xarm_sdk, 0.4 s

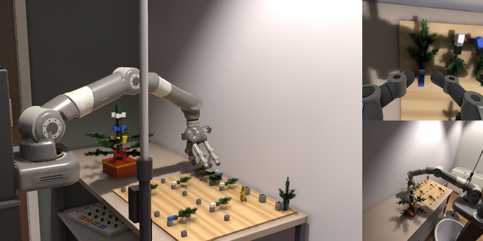R 789 205 833, 8 -7 -99, 7 -99 8, 26, tips 0 -25 175, 30 125 157, 0 23 178, -30 125 157. Base. Camera -204 -1408 1436, 48 85 -21, 87 -49 1
arm.set_servo_cartesian([789.0, 205.3, 832.6, 175.4, -4.5, 4.1])
arm.set_gripper_position(142)
arm.move_thumb(0.0, -25.4, 175.4)
arm.move_index(30.3, 125.0, 156.7)
arm.move_middle(0.0, 23.4, 178.1)
arm.move_ring(-30.3, 124.8, 156.9)
base.move(0.0, 0.0, 0.0)

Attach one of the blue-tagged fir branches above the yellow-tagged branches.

arm.set_servo_cartesian([789.5, 204.9, 822.4, 175.7, -3.9, 3.6])
arm.set_gripper_position(143)
arm.move_thumb(0.0, -25.5, 175.4)
arm.move_index(30.3, 124.9, 156.8)
arm.move_middle(0.0, 23.5, 177.4)
arm.move_ring(-30.3, 125.1, 157.1)
base.move(-0.1, 0.0, 0.0)
